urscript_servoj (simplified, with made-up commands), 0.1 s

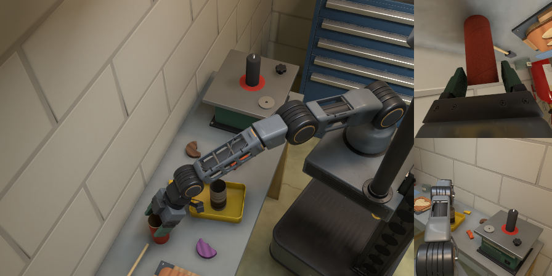R joints -63 70 41 2 31 -3, 400 668 101, 27 56 -79, -90 43 0, 67. Torso joints 479. Camera -132 1011 1287, 41 -45 -79, -77 -64 -4
servoj([-1.0951, 1.2208, 0.7196, 0.0380, 0.5333, -0.0559])
rq_move(73)
set_torso([0.479])

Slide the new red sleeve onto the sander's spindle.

servoj([-1.0957, 1.2564, 0.6700, 0.0367, 0.5452, -0.0541])
